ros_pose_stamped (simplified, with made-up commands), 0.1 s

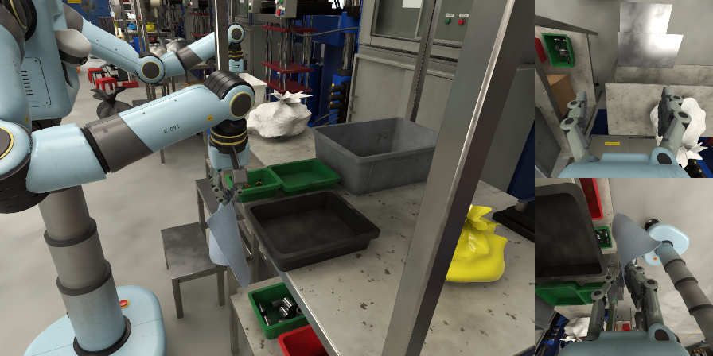R 385 -438 138, 3 23 -97, -100 6 -2, 3. L 615 241 166, 0 0 -100, 0 100 0, 104. Camera 226 -1023 497, 34 82 -46, 93 -38 1
right_pose: {position: {x: 0.3854, y: -0.4376, z: 0.1381}, orientation: {x: -0.683, y: 0.721, z: 0.074, w: 0.091}}
right_gripper: {position: 0.0026}
left_pose: {position: {x: 0.6146, y: 0.2407, z: 0.1662}, orientation: {x: 0.000, y: -1.000, z: 0.000, w: 0.000}}
left_gripper: {position: 0.1040}

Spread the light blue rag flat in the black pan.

right_pose: {position: {x: 0.3775, y: -0.4343, z: 0.1476}, orientation: {x: -0.648, y: 0.723, z: 0.176, w: 0.163}}
right_gripper: {position: 0.0000}
left_pose: {position: {x: 0.6146, y: 0.2409, z: 0.1661}, orientation: {x: 0.000, y: -1.000, z: 0.000, w: 0.000}}
